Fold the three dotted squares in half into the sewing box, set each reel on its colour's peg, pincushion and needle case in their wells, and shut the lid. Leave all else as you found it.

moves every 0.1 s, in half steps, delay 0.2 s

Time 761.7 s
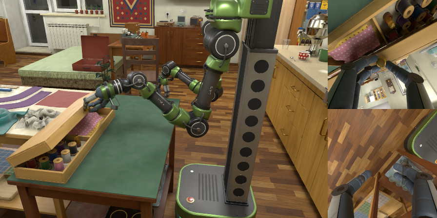C524 R499662672500600500557501418050t500466646i512532647m488533647e578633612 L422607488422562510454455423010t500514644i512483646m488490645e542632504

L516546502502502516500
L516546500502502516500
L514546500502500514500
L512546500502500514500
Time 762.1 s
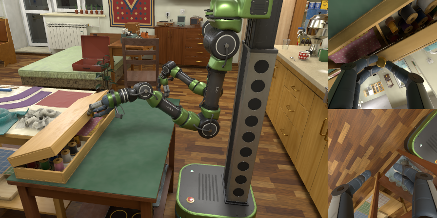C524 R499662672500600500557501418050t500466646i512532647m488533647e578633612 L426613488416553511459451423010t500514644i512483646m488490645e554634506

L508544501502500514500
L506544501502500514500
L506544501502500514500t500486495i500518492
L504542501502500514500
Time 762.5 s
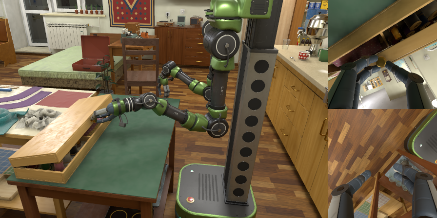C524 R499662672500600500557501418050t500466646i512532647m488533647e578633612 L428619487412546511464449422010t500513643i512482646m488490645e564634507

L502540502502502512500
L500536502501502510500
L498534502501502510500
L496528503501500508500
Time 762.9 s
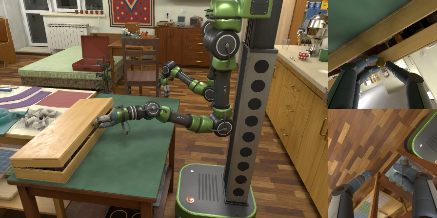C524 R499662672500600500557501418050t500466646i512532647m488533647e578633612 L430625487409539511468447422010t500514644i512482646m488490645e568633508

L497526504501500508500
L495520505
L495518505501502504500
L493512505
